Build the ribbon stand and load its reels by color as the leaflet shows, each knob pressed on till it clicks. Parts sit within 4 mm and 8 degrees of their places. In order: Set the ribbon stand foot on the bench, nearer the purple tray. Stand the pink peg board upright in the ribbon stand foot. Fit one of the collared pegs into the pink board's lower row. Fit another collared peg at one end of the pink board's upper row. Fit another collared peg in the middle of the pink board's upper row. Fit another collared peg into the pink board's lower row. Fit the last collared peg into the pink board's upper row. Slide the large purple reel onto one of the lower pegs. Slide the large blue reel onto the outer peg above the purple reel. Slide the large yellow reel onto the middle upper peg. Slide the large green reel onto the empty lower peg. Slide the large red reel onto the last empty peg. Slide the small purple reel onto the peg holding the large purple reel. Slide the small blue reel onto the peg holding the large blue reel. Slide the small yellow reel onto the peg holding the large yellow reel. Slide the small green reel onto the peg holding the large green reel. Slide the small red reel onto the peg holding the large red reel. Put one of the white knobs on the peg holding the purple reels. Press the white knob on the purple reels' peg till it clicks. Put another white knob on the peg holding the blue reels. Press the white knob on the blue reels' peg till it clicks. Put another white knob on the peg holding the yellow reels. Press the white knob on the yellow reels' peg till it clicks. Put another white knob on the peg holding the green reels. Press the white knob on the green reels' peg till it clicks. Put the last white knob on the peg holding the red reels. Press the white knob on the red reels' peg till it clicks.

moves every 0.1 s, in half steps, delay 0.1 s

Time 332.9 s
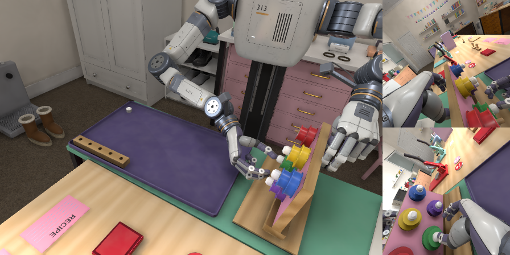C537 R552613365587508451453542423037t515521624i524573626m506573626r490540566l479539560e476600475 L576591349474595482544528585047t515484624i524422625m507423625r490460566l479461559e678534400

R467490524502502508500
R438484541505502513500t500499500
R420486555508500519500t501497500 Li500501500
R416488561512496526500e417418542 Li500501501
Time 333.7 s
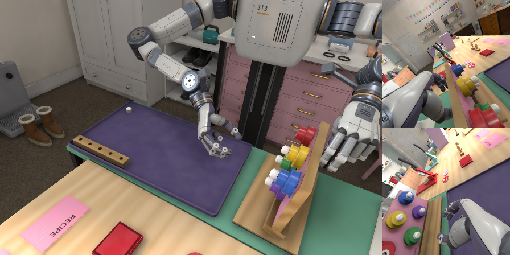C537 R528610383582535454443537427039t515520624i524574626m506575626r490540566l479539560e453579488 L576591349474595482545529585046t515484624i526423626m507423625r490460566l479461559e678533401

R413494567516494533500
R415494567516494533500e467426561
R416494565516496533500 Li499499500
R416492563516496533500
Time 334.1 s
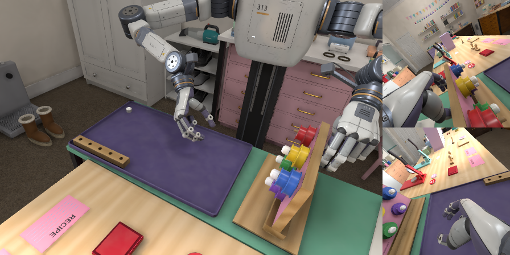C537 R510610397572558462438531428040t515520624i524574626m506575626r490540566l479539560e444563501 L576591349474595482545529585046t515484624i524424625m507423625r490460566l479461559e678534401

R416494565516494533500
R415494565516494533500 Li501499500
R416496565516496533500
R418494562514496534500
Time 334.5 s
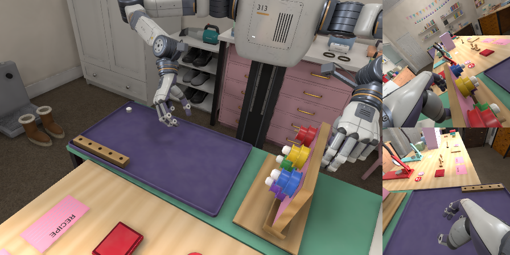C537 R492609410557577471433523429040t515520624i524574626m506575626r490540566l479539560e441554514 L576591349474595482545529585046t515484624i523423625m507423625r490460566l479461559e678534401

R418496564514496534500e502474561
R418496564516496533500
R418496562516496533500
R418496562516496533500
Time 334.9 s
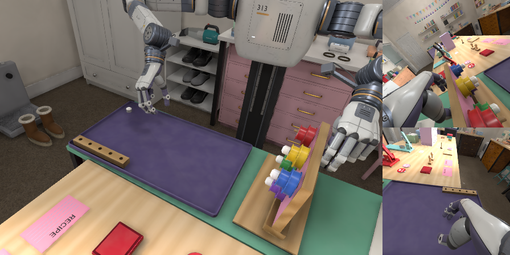C537 R474608424538591481430514430040t515520624i524574626m506575626r490540566l479539560e442549527 L576591349474595482545529585046t515484624i524423625m507423625r490460566l479461559e678534401

R418496562516496533500
R418496564516496533500
R423506559514496532500
R432522553513496528500
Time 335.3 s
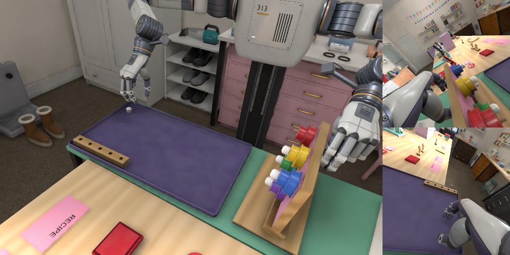C537 R456608437515599492430505429040t515520624i524574626m506575626r490540566l479539560e444548539 L576591349474595482545529585046t515484624i524423625m507423625r490460566l479461559e678534401

R451532538511498520500
R474536520507500511500
R491528506
R498514500500500502500
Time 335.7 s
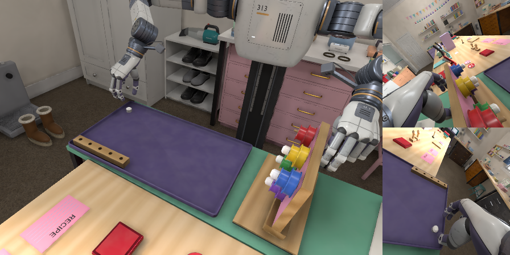C537 R445613446501600500431500428040t515520624i524574626m506575626r490540566l479539560e446548545 L576591349474595482545529585046t515484624i524423625m507423625r490460566l479461559e678534401

R500504500
Li500500501
hold
hold
hold
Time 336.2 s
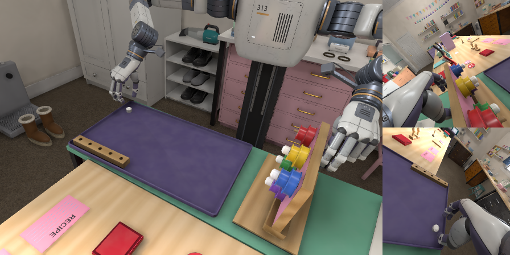C537 R445615446500600500431500428040t515520624i524574626m506575626r490540566l479539560e446548544 L576591349474595482545529585046t515484624i524422626m507423625r490460566l479461559e678534401

hold
R500516500t500505500i500495500m500494500 Li500501499
R500530500
R502538500
R502532500t500503499i500497499m500498499l500500499
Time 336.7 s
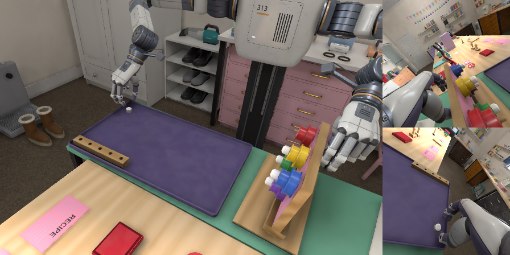C537 R445619446500600500431500428031t515524624i524570626m506570626r490540566l479539560e445548543 L576591349474595482545529585046t515484624i524423625m507423625r490460566l479461559e678534401

R500530502t500499500i500499500l500500499
R500526502t500500501l500500499
R500524500i500501500l500500501 Li501499500
R500520500t500501500m500500501l500500501
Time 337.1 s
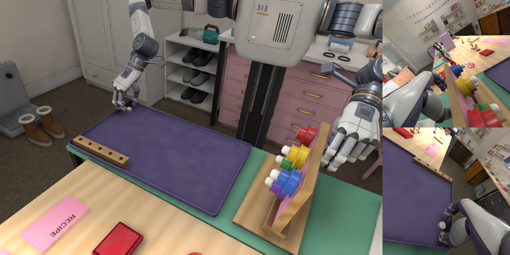C537 R445625446500600500431500428029t515524625i524568626m506568625r490540566l479539559e445550542 L576591349474595482545529585046t515484624i524423625m507423625r490460566l479461559e678534401

R500512500
hold
R500502500
hold
Rt500504500i500496500m500495500 Li499500500
hold
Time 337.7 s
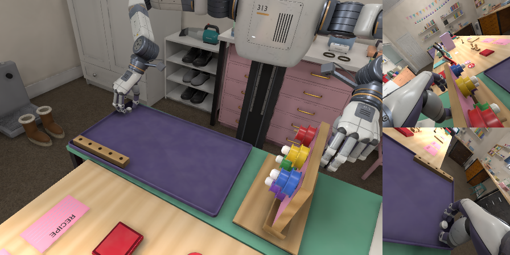C537 R445627446500600500431500428029t515525624i524569625m506568626r490540566l479539560e445550541 L576591349474595482545529585046t515484624i524423625m507423625r490460566l479461559e678534401

Rt500504500i500496500m500494500
Rt500504500i500496500m500495500
Rt500504500i500496500
Rt500504500i500496500
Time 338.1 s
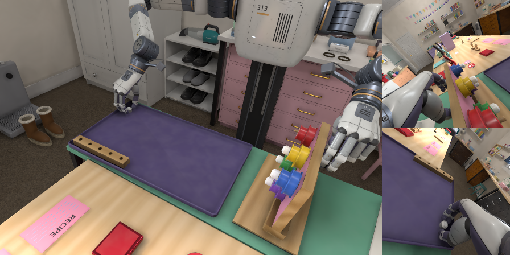C537 R445627446500600500431500428020t515528624i524564625m506562626r490540566l479539560e445550541 L576591349474595482545529585046t515484624i523423625m507423625r490460566l479461559e678534401

Ri500499500m500499499
Rt501507498i500498499m500497498r500501498l500500498
Rt501509497i499497499m500495498r500500497l501500497 Li501500500
hold
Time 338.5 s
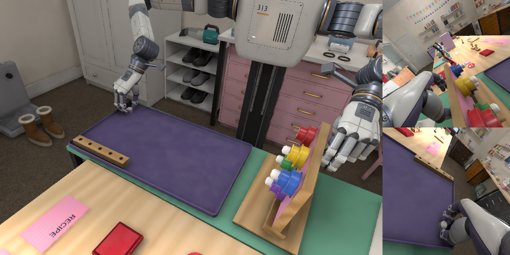C537 R445627446500600500431500428015t515531624i524561625m506560625r490540565l479539560e445550541 L576591349474595482545529585046t515484624i523423625m507423625r490460566l479461559e678534401

Ri499496499r500500497l501501497
Rt500506499r500500497
R500496500l500500498
R500478500r500500497l500500498
